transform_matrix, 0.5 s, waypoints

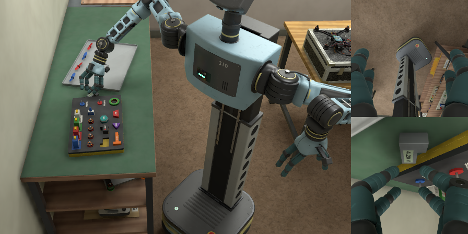R 257 -587 908, 64 8 -77, -11 99 0, 28, tips 18 -22 131, 19 22 131, -19 22 131, -19 -22 131. L 234 420 1174, 0 0 -100, 80 -60 0, 112, tips 19 66 131, 19 -66 131, -19 -66 131, -19 66 131. Base. Camera 1034 576 2046, -56 -45 -70, -65 76 3
right matrix: -0.763 -0.112 0.637 0.257 -0.084 0.994 0.075 -0.587 -0.641 0.004 -0.767 0.908; gripper: 0.028; thumb: 0.018 -0.022 0.131; index: 0.019 0.022 0.131; middle: -0.019 0.022 0.131; ring: -0.019 -0.022 0.131
left matrix: 0.604 0.797 -0.002 0.234 0.797 -0.604 0.001 0.420 -0.001 -0.002 -1.000 1.174; gripper: 0.112; thumb: 0.019 0.066 0.131; index: 0.019 -0.066 0.131; middle: -0.019 -0.066 0.131; ring: -0.019 0.066 0.131
base: 0.000 0.000 0.000

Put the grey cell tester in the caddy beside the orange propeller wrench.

right matrix: -0.764 -0.107 0.636 0.259 -0.080 0.994 0.070 -0.587 -0.640 0.003 -0.768 0.885
left matrix: 0.604 0.797 -0.003 0.234 0.797 -0.604 0.001 0.421 -0.001 -0.003 -1.000 1.174
